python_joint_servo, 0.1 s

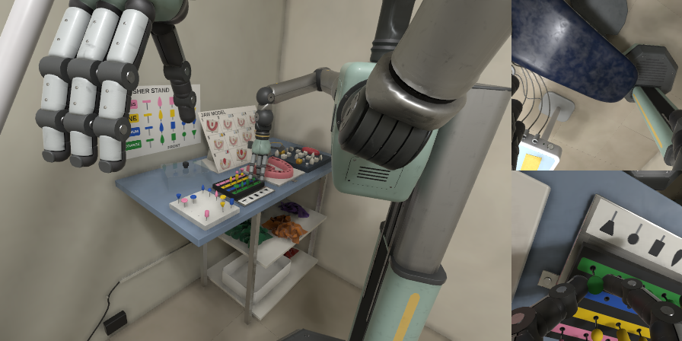R joints 106 75 -120 125 -72 0 44, 382 -349 71, -2 11 -99, -7 99 11, 10, tips 0 -16 145, 23 82 143, 0 12 147, -23 83 143. L joints 16 147 -3 112 -83 57 -165, 319 459 457, 0 0 -100, 0 -100 0, 126, tips 0 76 145, 23 -74 147, 0 -74 147, -23 -74 147. Torso joints 772. Base. Camera 164 676 520, 21 -90 -39, -97 -25 7
right.servo_j([1.850, 1.315, -2.097, 2.173, -1.256, 0.001, 0.760])
right.gripper.move(0.010)
right.move_thumb(0.000, -0.016, 0.145)
right.move_index(0.023, 0.082, 0.143)
right.move_middle(0.000, 0.012, 0.147)
right.move_ring(-0.023, 0.083, 0.143)
left.servo_j([0.283, 2.560, -0.044, 1.952, -1.457, 0.998, -2.875])
left.gripper.move(0.126)
left.move_thumb(0.000, 0.076, 0.145)
left.move_index(0.023, -0.074, 0.147)
left.move_middle(0.000, -0.074, 0.147)
left.move_ring(-0.023, -0.074, 0.147)
torso.move(0.772)
base.move(0.000, 0.000, 0.000)

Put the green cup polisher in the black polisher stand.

right.servo_j([1.830, 1.308, -2.102, 2.160, -1.236, -0.011, 0.751])
right.gripper.move(0.000)
right.move_thumb(0.000, -0.011, 0.143)
right.move_index(0.023, 0.083, 0.143)
right.move_middle(0.000, 0.004, 0.143)
right.move_ring(-0.023, 0.083, 0.142)
